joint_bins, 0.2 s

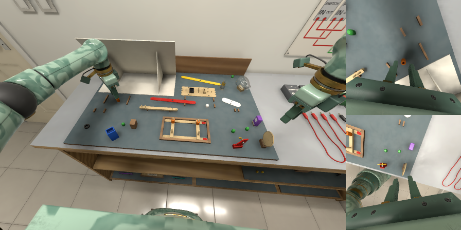R joints 95 68 -80 116 -128 119 -24, 422 -329 189, 1 0 -100, 51 -86 0, 25. L joints 79 37 -72 59 109 -108 10, 600 335 65, -1 1 -100, 70 71 0, 29. Torso joints 331. Base. Camera 144 7 511, 62 6 -78, 9 -100 0

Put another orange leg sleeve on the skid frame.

128 128 128 128 128 128 128 58 127 127 129 126 127 129 126 67 128 128 128 128
